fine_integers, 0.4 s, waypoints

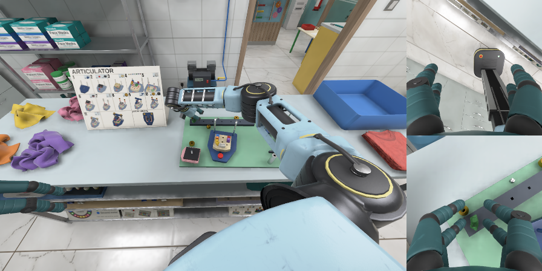R 623 -322 66, 25 -53 -81, -90 -43 0, 28, tips 19 -22 131, 19 23 131, -19 22 131, -19 -22 131. L 350 217 275, 0 0 -100, 0 -100 0, 112, tips 19 66 131, 19 -66 131, -19 -66 131, -19 66 131. Base. Head -33 50. Camera 119 -42 574, 54 -35 -76, -55 -84 0
62275,-32232,6576,22881,-14436,7428,2844,1863,-2207,13113,1857,2257,13109,-1857,2225,13093,-1857,-2228,13120,34995,21704,27470,31404,16,-38,11170,1858,6610,13104,1857,-6607,13105,-1857,-6607,13105,-1857,6614,13101,0,0,0,-5803,8677

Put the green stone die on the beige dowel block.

62334,-32167,5078,22895,-14441,7452,2794,1863,-2207,13111,1857,2256,13104,-1857,2227,13088,-1857,-2152,13120,35006,21683,27471,31407,15,-23,11170,1858,6610,13104,1857,-6607,13105,-1857,-6607,13105,-1857,6614,13101,1,8,2,-5800,8678
